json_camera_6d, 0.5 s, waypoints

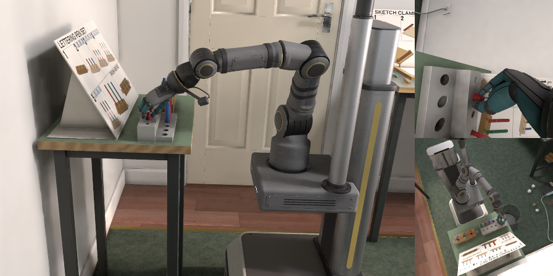R -163 -64 1269, -39 55 74, -82 16 -55, 7, tips 13 25 105, 13 52 106, 5 37 62. Base. Camera 472, 4 -93 -37
{"arm": {"position": [-0.163, -0.064, 1.269], "rotation": [0.426, 0.817, -0.389, -0.819, 0.164, -0.550], "gripper": 0.007, "thumb": [0.013, 0.025, 0.105], "index": [0.013, 0.052, 0.106], "middle": [0.005, 0.037, 0.062]}, "base": [0.000, 0.000, 0.000]}

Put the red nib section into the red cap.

{"arm": {"position": [-0.163, -0.063, 1.269], "rotation": [0.426, 0.817, -0.390, -0.819, 0.164, -0.550], "gripper": 0.001, "thumb": [0.013, 0.033, 0.103], "index": [0.014, 0.042, 0.103], "middle": [0.005, 0.037, 0.059]}, "base": [0.000, 0.000, 0.000]}
